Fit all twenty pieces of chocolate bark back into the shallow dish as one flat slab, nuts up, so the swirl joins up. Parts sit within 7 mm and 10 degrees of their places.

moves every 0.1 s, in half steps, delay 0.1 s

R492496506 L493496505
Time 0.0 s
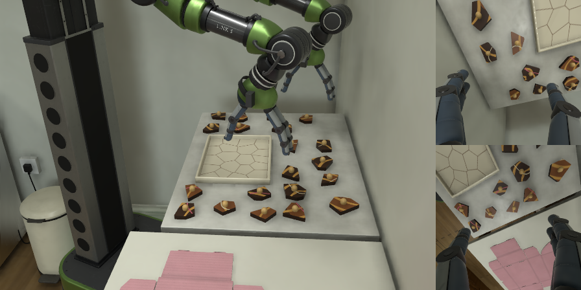C528 R518622479500600500588500453126t500425646i512574647m488574647e462535511 L564631574500600500412500547126t500575645i512426647m488426647e511539607

hold
hold
hold
R493494503
L491494504e496508502
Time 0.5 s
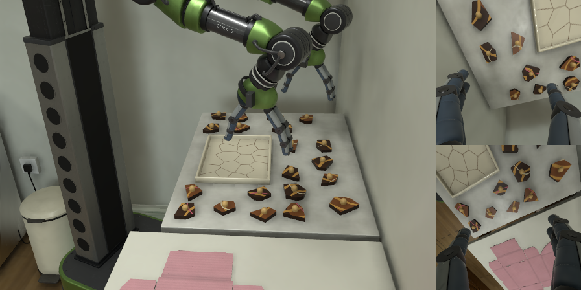C528 R518622479500600500588500453126t500425646i512574647m488574647e462534511 L564631574500600500412500547126t500575645i512426647m488426647e512537606

Le494510502
hold
hold
R493494505499500498500 L493496505499498498500t500499500i500501500m500501500
R500492500498500494500 L497500508498492496500t500491500i500509500m500509500
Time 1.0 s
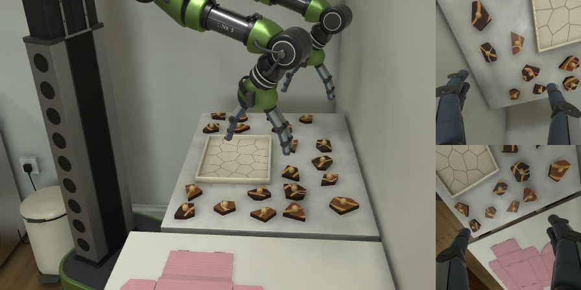C528 R518622479500600500588500453126t500425646i512574647m488574647e463533510 L564631574500600500412500547126t500575645i512426647m488426647e511539607

R511488495493500490500 L503508512498484490500t500488500i500512500m500512500
R526480485490500482500 L511518521496468484500t500489500i500511500m500511500
R541470478485500476500 L516526532493454479500t500489500i500511500m500511500
R555456470481500467500 L514530548492438475500t500489500i500511500m500511500
R561444465476500460500 L506530565492426475500t500489500i500511500m500511500
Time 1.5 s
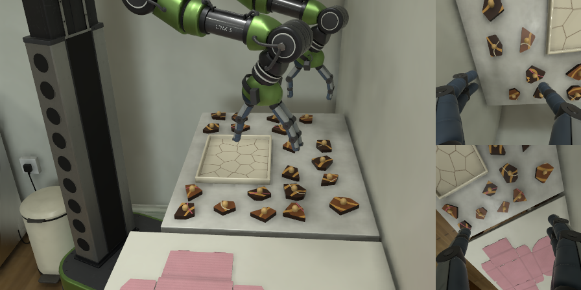C528 R524618476510599494587488453126t500425646i512574647m488574647e460540512 L567634577509600499405509529099t500559646i512443647m488443647e506550612

R563430464474500455500 L491526586491416478500t500489500i500511500m500511500
R558420467473500453500 L473522601488412483500t500489496i500511495m500511495
R550408470473500451500 L451516614489412489500t500489492i500511491m500511491
R540402476473500453500 L434512621490412496500t500487485i500513485m500513485
R531396480473500453500 L418510624488412503500t500488487i500512488m500512488
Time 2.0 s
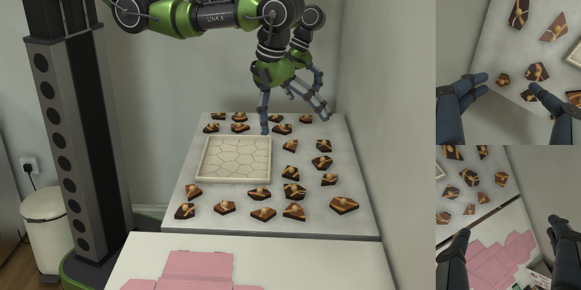C528 R538601468544587476576450459126t500425646i512574647m488574647e452553516 L562639599522598503409521464057t500538638i512464638m488464638e484575633

R521392487474500454500 L405508625488414507500t500489492i500511493m500511493
R510388493475500456500 L395508621490418513500t500490497i500510498m500510498
R501388497476500458500 L390508614492422517500t500489499
R494398502480500463500 L394508597491432519500t500495500i500505500m500505500
R491412504482500468500 L404508582493440518500t500498500i500502500m500502500
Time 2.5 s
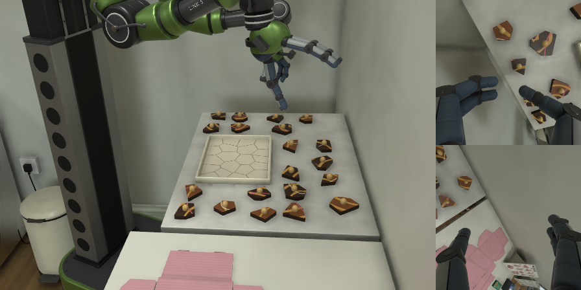C528 R542578466567564463557423470126t500425646i512574647m488574647e444562520 L541641623511599505443510418027t500522630i512478631m488478631e459585646

R489432505488500477500 L424506561494456516500t500495497i500505498m500505498
R489450505490500482500 L444506541497468512500t500497500i500503500m500503500
L466504523498482510500t500495498i500504499m500504499
Lt500501501i500500501m500500501
R498496501 Lt500501501
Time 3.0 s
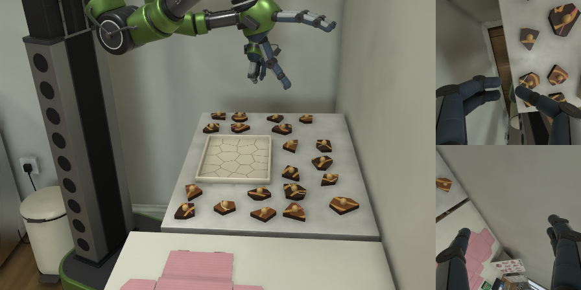C528 R540568467574553459547415475126t500425646i512574647m488574647e441565522 L529642631501600503463503407019t500518628i512482630m488482630e449587649

hold
hold
hold
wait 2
R494498501 L496496502
hold
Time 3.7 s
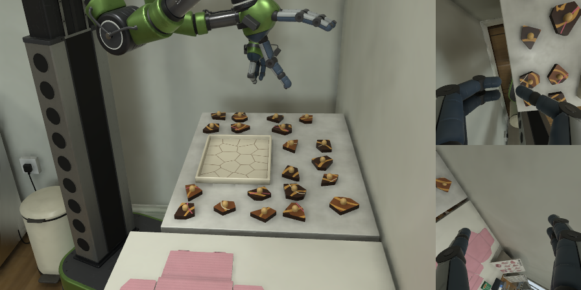C528 R540568467574553459547415475126t500425646i512574647m488574647e441565522 L529642632501600503463503407021t500520629i512481631m488481631e449587649

hold
hold
hold
B501498499
B504491498
B509480496
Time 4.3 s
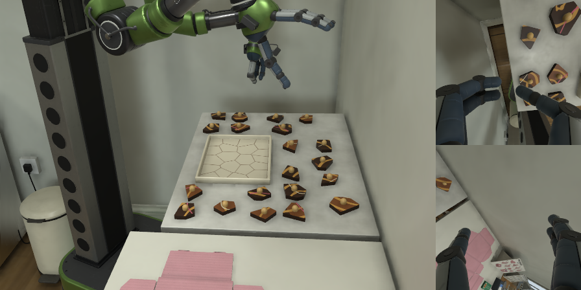C528 R540567466574553459547415475126t500425646i512574647m488574647e440565521 L529642631501600503462503407021t500520629i512481631m488481631e449587647

B515469493
B519460491
B523452489
B525445487
B528440486
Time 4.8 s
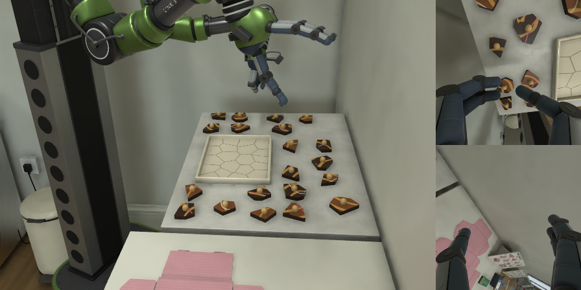C528 R533568436573553456546415474126t500425646i512574647m488574647e436565495 L528642602501600503459503409021t500520629i512481631m488481631e448587622

B529438486
B529437486
B528438485
B527441486
B525446487
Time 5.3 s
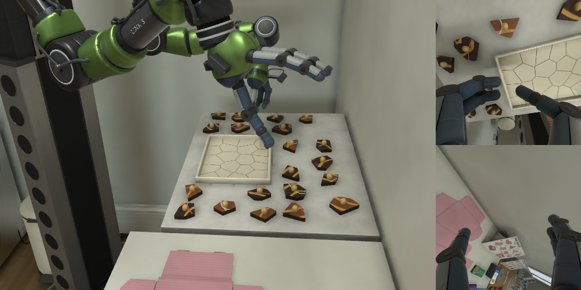C528 R523568399571553453545415472126t500425646i512574647m488574647e429565466 L525642564501600503455503411021t500520629i512481631m488481631e447587591

B523452489
B519460491
B515469493
B509479495
B505490498
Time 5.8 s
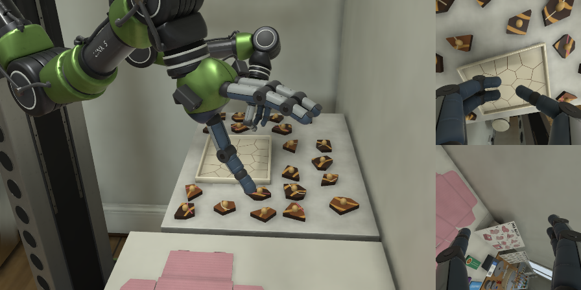C528 R513568369569553451544415470126t500425646i512574647m488574647e421565437 L522642535501600504452504412021t500520629i512481631m488481631e444587562

hold
hold
hold
hold
hold
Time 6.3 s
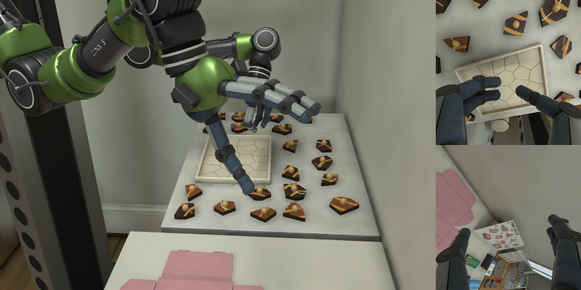C528 R514567370569553450544415470126t500425646i512574647m488574647e422565436 L522642535501600503452503412021t500520629i512481631m488481631e444587561

hold
hold
hold
hold
hold
